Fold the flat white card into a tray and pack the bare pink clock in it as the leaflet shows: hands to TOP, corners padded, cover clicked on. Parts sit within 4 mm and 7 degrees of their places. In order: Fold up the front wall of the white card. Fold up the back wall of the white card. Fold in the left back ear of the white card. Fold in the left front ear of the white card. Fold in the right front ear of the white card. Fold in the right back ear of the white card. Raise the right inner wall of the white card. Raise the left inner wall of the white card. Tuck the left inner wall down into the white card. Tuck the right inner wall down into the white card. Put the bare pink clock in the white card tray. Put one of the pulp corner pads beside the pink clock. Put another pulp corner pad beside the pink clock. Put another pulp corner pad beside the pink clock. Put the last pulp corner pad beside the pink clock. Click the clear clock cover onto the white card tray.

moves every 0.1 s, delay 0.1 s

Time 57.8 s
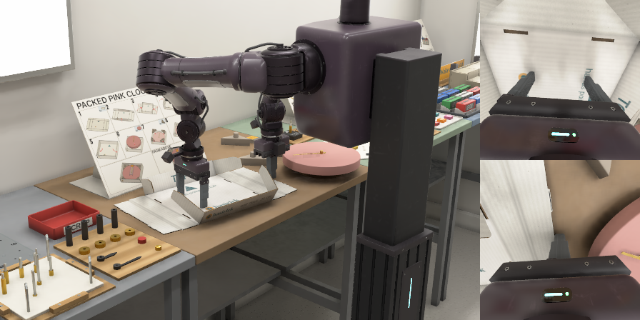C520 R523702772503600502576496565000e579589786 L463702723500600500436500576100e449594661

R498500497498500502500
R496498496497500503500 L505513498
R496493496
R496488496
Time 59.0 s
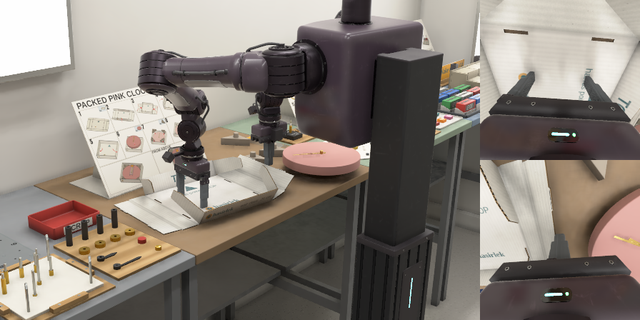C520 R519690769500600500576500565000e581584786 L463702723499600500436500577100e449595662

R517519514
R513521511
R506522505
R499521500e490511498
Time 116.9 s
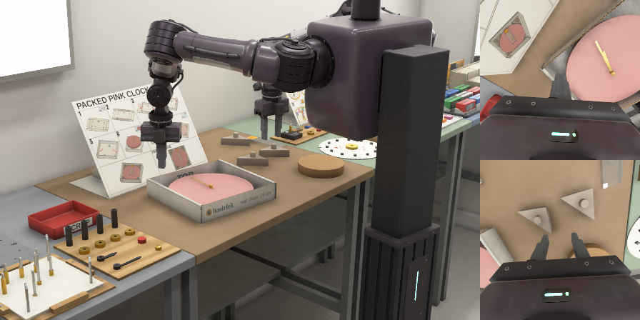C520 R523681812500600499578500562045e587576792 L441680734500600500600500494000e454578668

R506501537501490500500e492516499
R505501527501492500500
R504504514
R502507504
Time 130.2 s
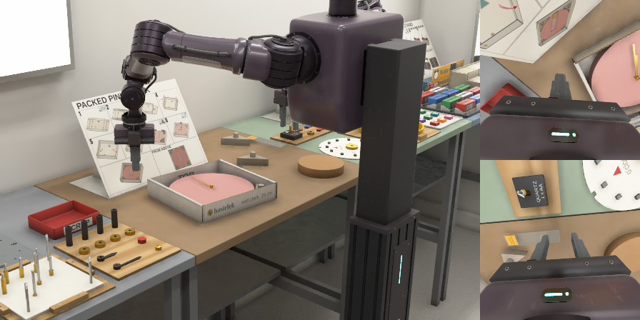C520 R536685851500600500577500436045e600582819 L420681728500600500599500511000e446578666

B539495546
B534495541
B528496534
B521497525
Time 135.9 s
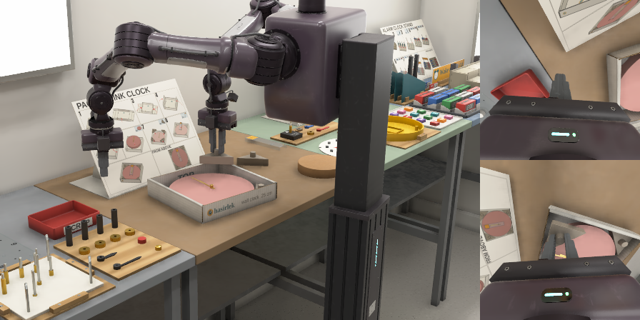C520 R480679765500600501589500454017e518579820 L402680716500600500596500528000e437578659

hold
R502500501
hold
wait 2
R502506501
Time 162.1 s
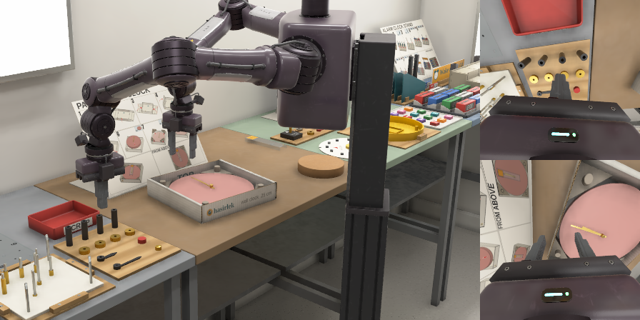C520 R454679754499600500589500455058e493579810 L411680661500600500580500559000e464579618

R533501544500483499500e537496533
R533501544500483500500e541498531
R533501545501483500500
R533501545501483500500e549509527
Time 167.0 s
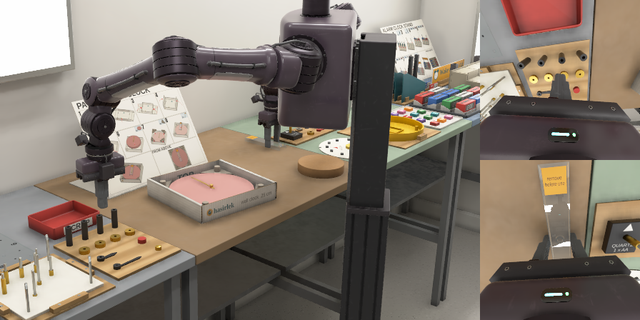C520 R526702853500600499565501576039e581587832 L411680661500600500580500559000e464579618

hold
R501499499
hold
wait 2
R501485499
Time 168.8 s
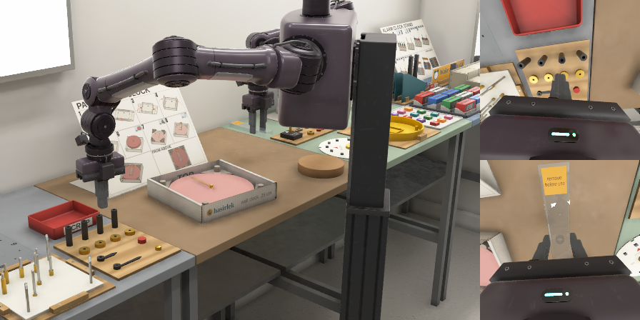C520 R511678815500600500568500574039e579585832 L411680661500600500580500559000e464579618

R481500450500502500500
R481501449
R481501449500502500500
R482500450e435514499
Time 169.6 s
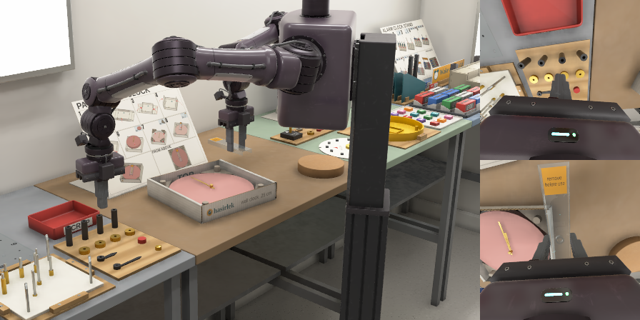C520 R493680771500600500572500570039e530594835 L411680661500600500580500559000e464579618

R481500449500502500500e433480463
R482500450500502500500e441477456 Le498500504
R482500450499502500500e449477451
R482501452e459486452
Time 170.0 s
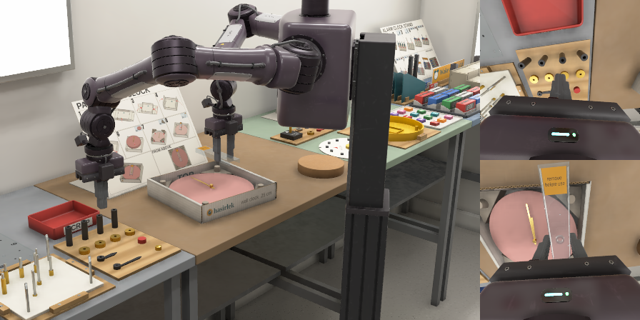C520 R485680752501600500574500568039e501587819 L411680661500600500580500559000e464578618

R484502456500501501500
R490511470
R495518486499501500500
R499517496
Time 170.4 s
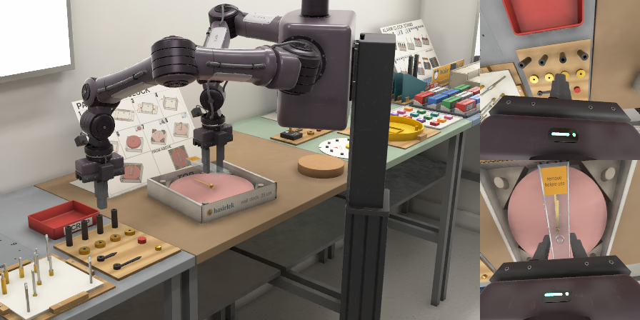C520 R478683733500600500575499566039e486585800 L411680660500600500580500559000e464578618

R501512501
R502507501
R502503500
hold
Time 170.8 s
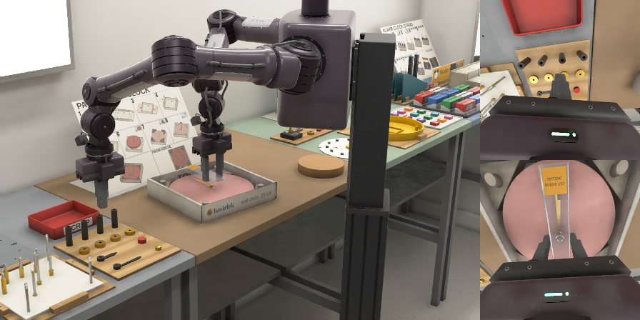C520 R477688732501600499575500566039e485589799 L411680661500600500580500559000e464578618

hold
hold
hold
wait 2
R502500502
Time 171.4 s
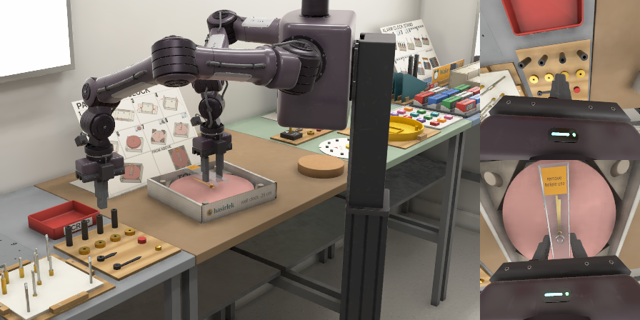C520 R477688732501600499575500566039e485589799 L411680660500600500580500559000e464578618

hold
hold
hold
R500503502
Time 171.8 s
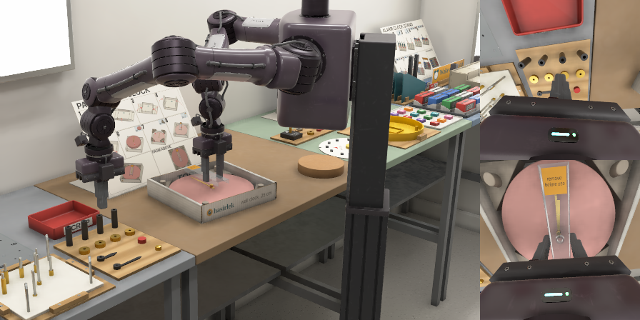C520 R478689733500600499575500566039e485589799 L411680660500600500580500559000e464578618

R498507503500499501500
R499509502
R500509501500500500500
R501508501
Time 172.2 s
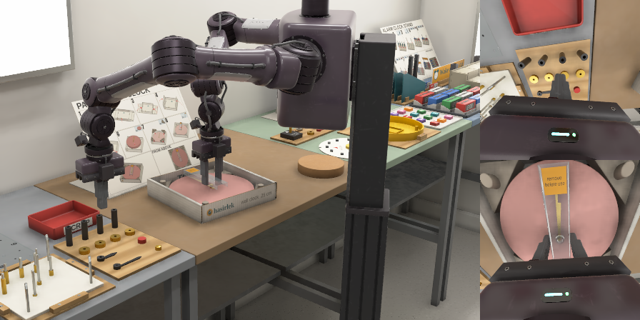C520 R477691733500600500575500566039e485590799 L411680660500600500580500559000e464578618

R502506501
R501506500
R501509501
R501513501
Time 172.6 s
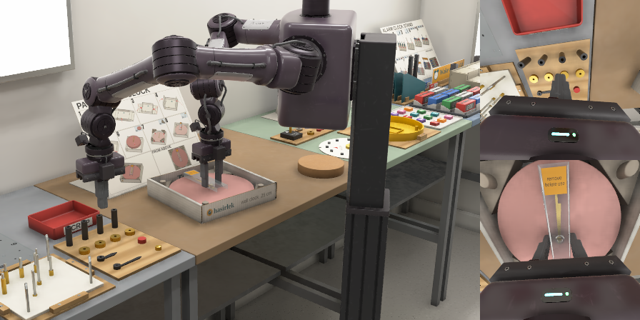C520 R477693733500600500575500566039e485592799 L411680660500600500580500559000e464578618

R502515501
R502515501
hold
hold
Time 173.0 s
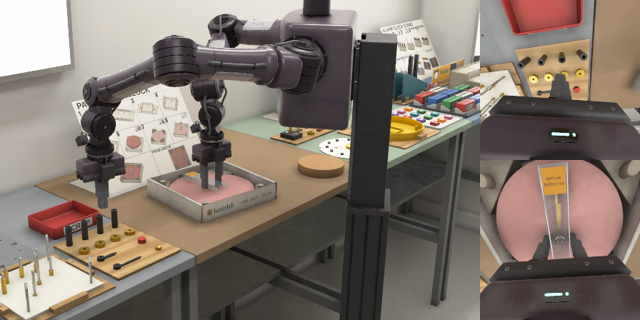C520 R477694733499600499575501566039e485592799 L411680660500600500580500559000e464578618

R502505501
R502500501
R502498501
R502496500
R502495500
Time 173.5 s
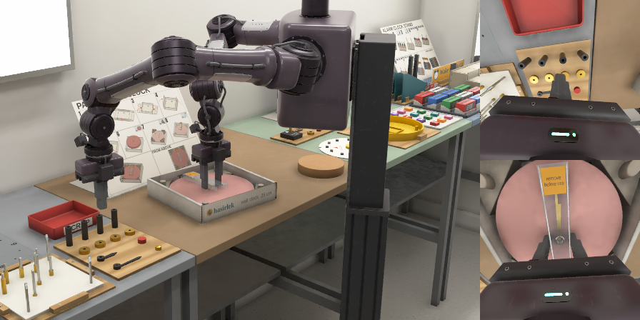C520 R477694733500600500575500566039e485592799 L411681660500600500580500559000e464579618

hold
hold
hold
hold
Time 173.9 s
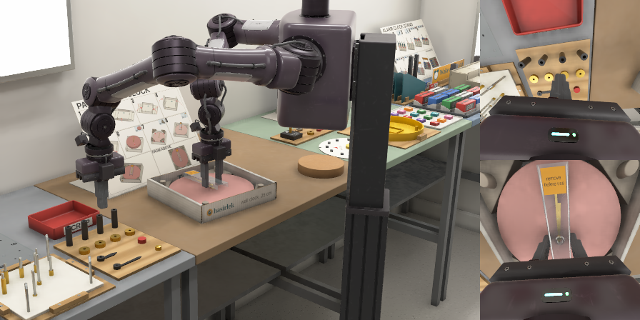C520 R477693733500600500575500566039e485592799 L411680660500600500580500559000e464578618

hold
R501493501
R502486501e500489501
R502483500
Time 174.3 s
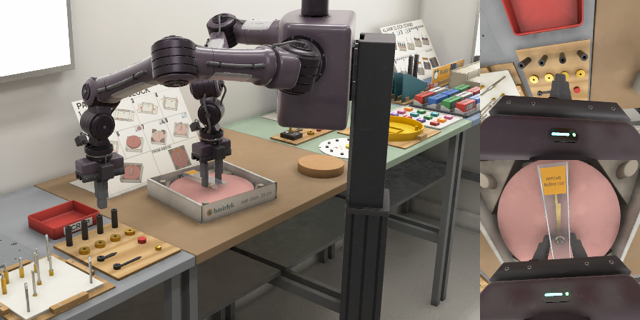C520 R477692733500600500575500566039e486591799 L411680660500600500580500559000e464578618

R502486500
R501495501
R501504501
R501506501
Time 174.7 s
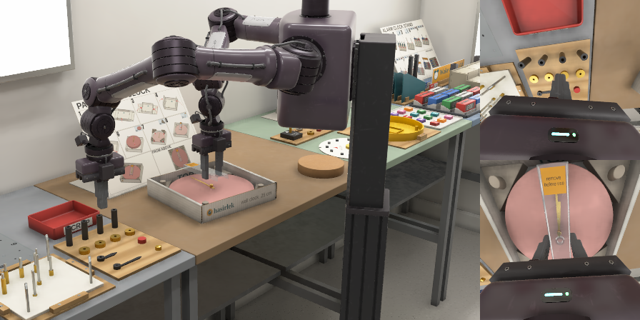C520 R477687733500600500575500566039e486587800 L411680660500600500580500559000e464578618

R501504500
hold
hold
hold
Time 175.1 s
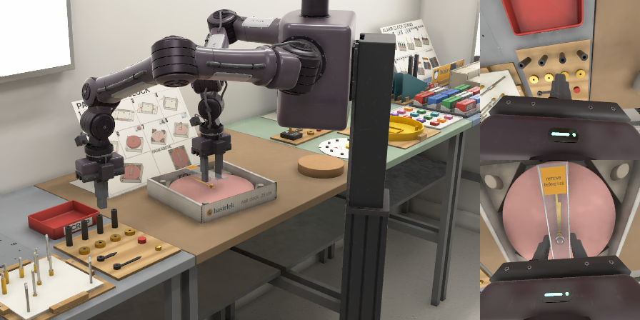C520 R477689733500600500575500566039e486589799 L411680660500600500580500559000e464578618

R500504500
R500508500
R501509500
R501508500
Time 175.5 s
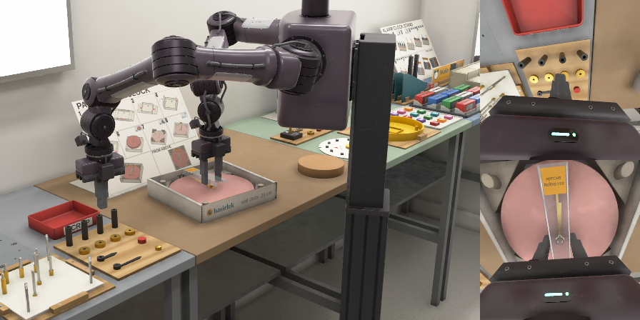C520 R477691733500600500575500566039e485590799 L411680660500600500580500559000e464578618

R501508500
R501507501
R501506501
R501506500
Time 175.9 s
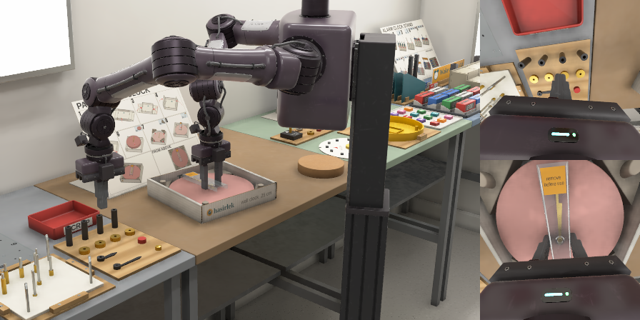C520 R477695733500600500575500566039e485592798 L411680660500600500580500559000e464578618

R501511501
R501513501
R501513501
hold
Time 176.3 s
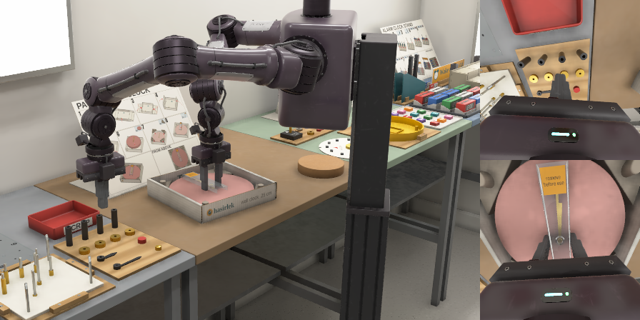C520 R477695733500600500575500566039e485593798 L412680660500600500580500559000e464578618

hold
R501506501
R501501501
R501498501
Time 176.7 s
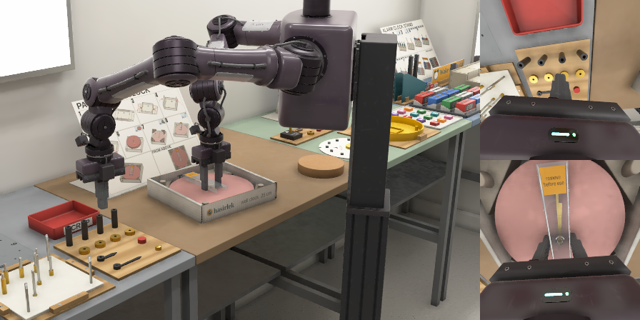C520 R477695733500600500575500566039e485593798 L411681660500600500580500559000e464579619

R501496501
hold
R502497500
R502498500
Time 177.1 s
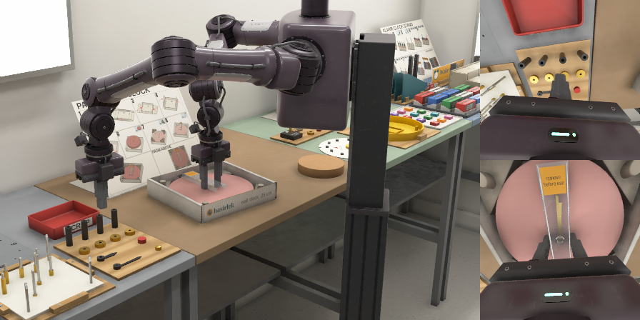C520 R476694733500600500575500566039e485592798 L411680660500600500580500559000e464578618

hold
hold
hold
R501492501
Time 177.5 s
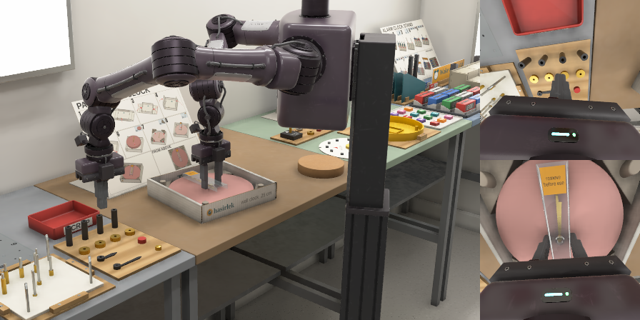C520 R476694733500600500575500566039e485592798 L411680660500600500580500559000e464578618

R501484501
R501481501
R502484501
R501494501e500494500
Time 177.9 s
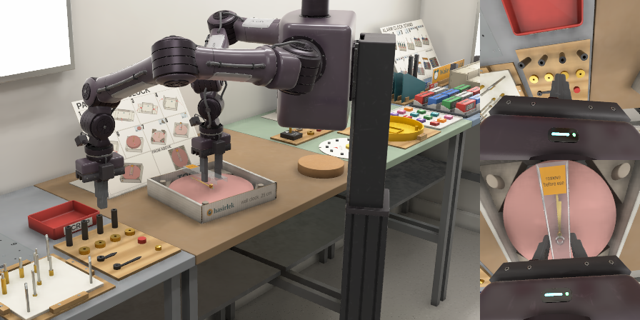C520 R477688733500600499575500566039e486589800 L411680660500600500580500559000e464578618

R501504501
R501506500
R501504500
hold
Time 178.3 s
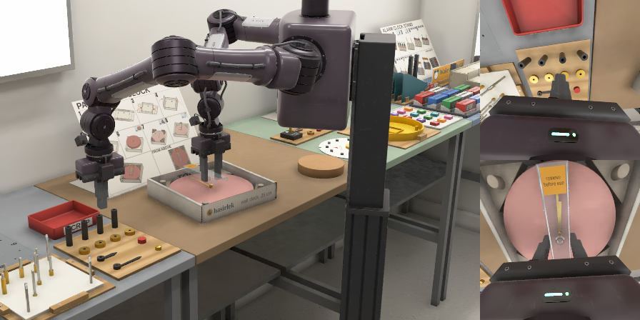C520 R476689733500600500575500566039e485588799 L411680660500600500580500559000e464578618

hold
hold
R502500501500501500500
R502501501500502500500
R502504501
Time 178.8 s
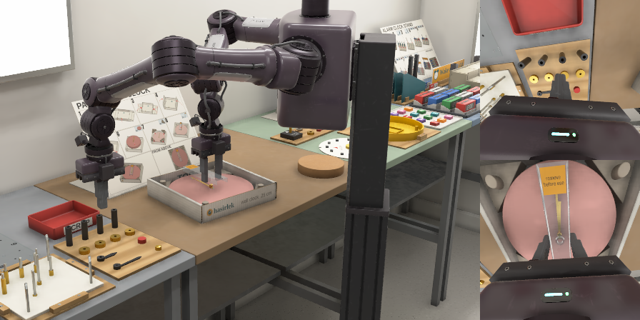C520 R477689733500600500575500566039e485589799 L411680660500600500580500559000e464578618

R501507501
R501507501
R501507501
R502507501
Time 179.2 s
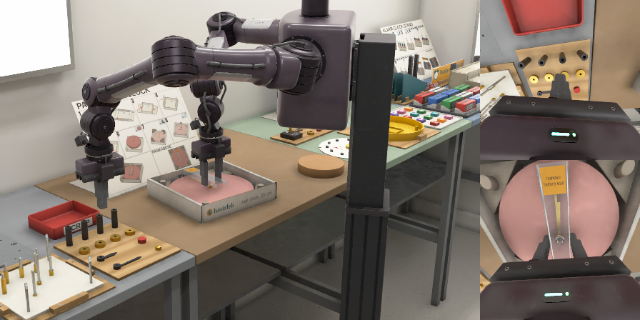C520 R477692733500600500576500565039e485590799 L411680660500600500580500559000e464578618

R502506500
R501508500
R501509501
R501509501
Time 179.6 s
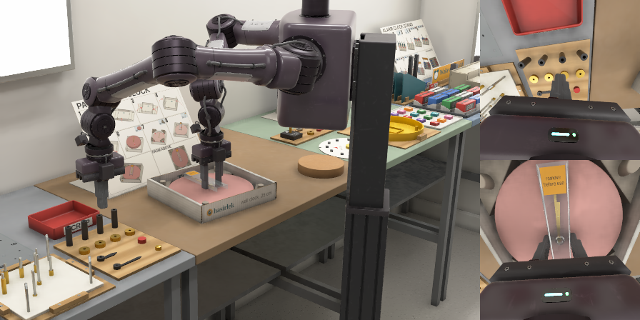C520 R477694733500600500576500565039e485592798 L411680660500600500580500559000e464578618

hold
hold
R501504501
R501500501
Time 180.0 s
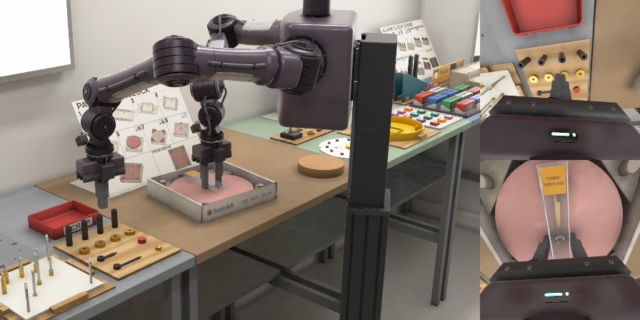C520 R477694733500600500576500565039e485592798 L411680660500600500580500559000e464578618

R501498501
R501496501
hold
R502497500
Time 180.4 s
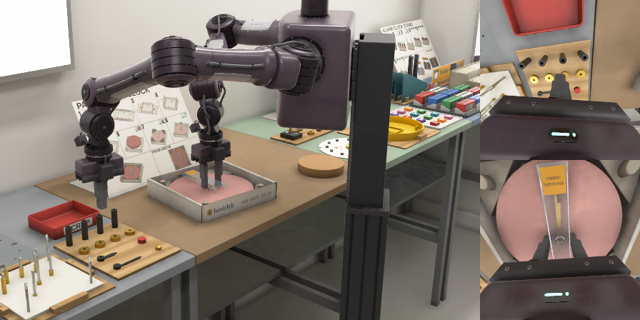C520 R476694733500600500576500565039e485592799 L411680660500600500580500559000e464578618

hold
hold
hold
R501493501
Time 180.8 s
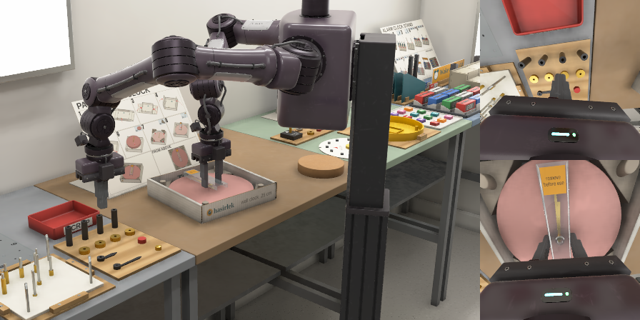C520 R477693733500600500576500565039e485592799 L411680660500600500580500559000e464578618

R501486501
R502483501
R502485501
R501495501
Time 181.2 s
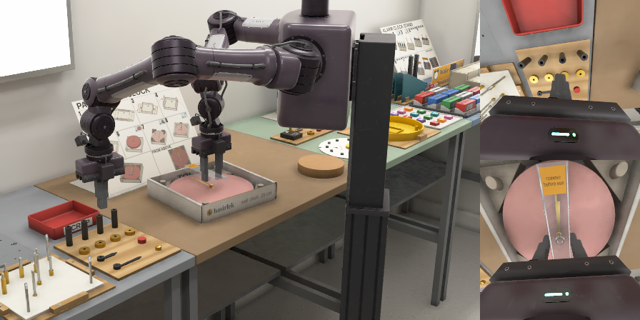C520 R477688733500600500576500565039e486589800 L411680660500600500580500559000e464578618

R501505500
R501506500
R501503501
hold
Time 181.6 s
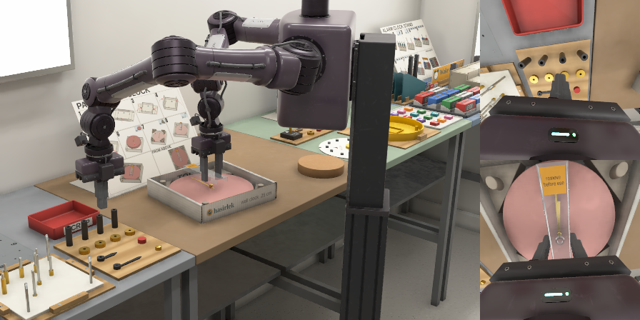C520 R477689733500600500576500565039e486589800 L411680660500600500580500559000e464578618

hold
hold
R500501501
R500502502
R501505502e499498498
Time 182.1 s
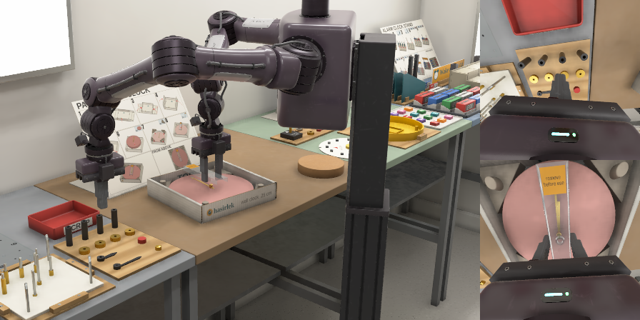C520 R477689733500600500576500565039e486590800 L411680660500600500580500559000e464578618

R501507501e499501498
R501507500
R502507500
R501507501
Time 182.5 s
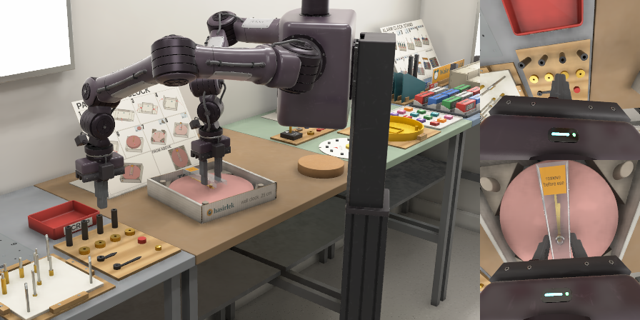C520 R476691733500600500576500565039e485590799 L411680660500600500580500559000e464578618

R501506501
R501508500
R501509500
R501509500
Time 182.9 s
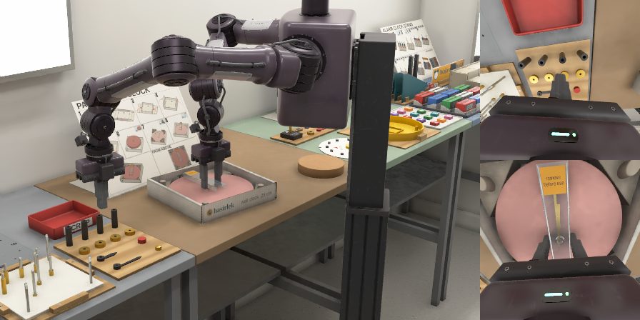C520 R476694734500600500576500565039e485592799 L411680660500600500580500559000e464578618

R501509501500500500500
hold
hold
R502505501
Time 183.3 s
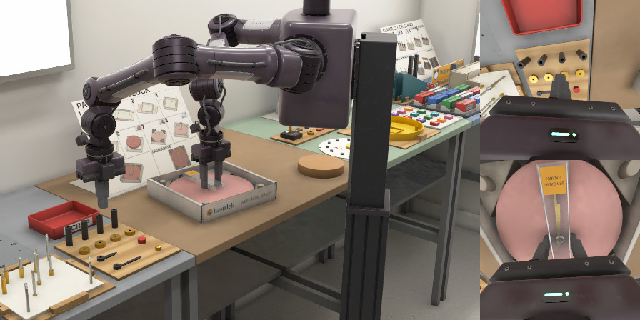C520 R476694734500600499576501565039e485592799 L411680660500600500580500559000e464578619

R502501501
R501498500
R501496500
hold
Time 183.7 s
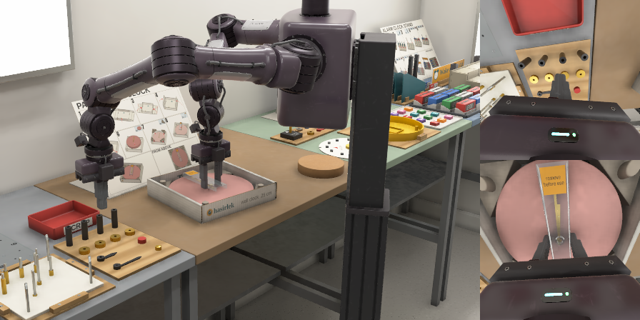C520 R476694734500600500576500565039e485592799 L411681660500600500580500559000e464578618

hold
R502498501
hold
hold
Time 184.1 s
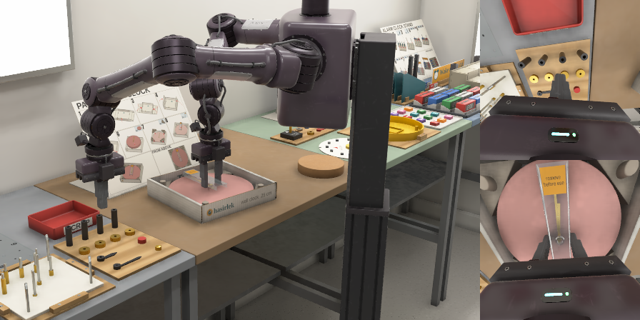C520 R476693733500600500576500565039e485591799 L411680660500600500580500559000e464578618

hold
R501493501
R501486501
R501484501
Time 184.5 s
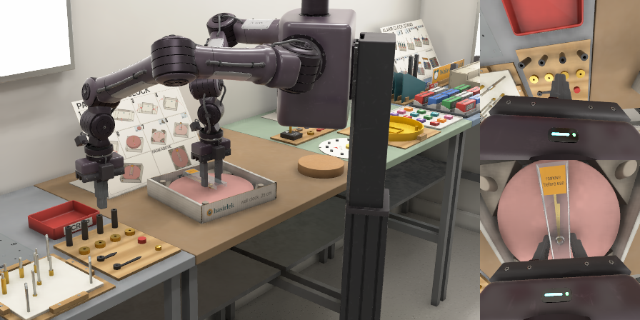C520 R476692734500600500576500565039e486591799 L411680660500600500580500559000e464578618

R502486500
R501495500
R501504501
R501506501
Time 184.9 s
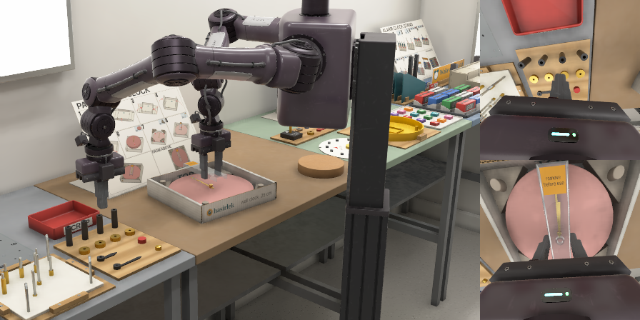C520 R476687733500600500576500565039e486588800 L411680660500600500580500559000e464578618

R501504501
hold
hold
hold
